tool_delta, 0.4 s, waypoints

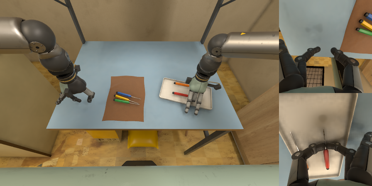R 275 572 370, -2 100 -6, -24 -6 -97, 0, tips 0 -10 129, 23 101 131, 0 7 131, -23 102 129. L -253 486 301, 0 100 0, 100 0 -1, 28, tips 0 24 145, 23 -103 129, 0 -22 147, -23 -103 129. Base. Camera 577, 0 82 57, 100 0 0

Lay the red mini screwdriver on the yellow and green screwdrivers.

R500500500501501501500t500503499i500492507m500494497r500490508 L500499500500501500501t500500500i500501500m500500499r500501500 B500501500
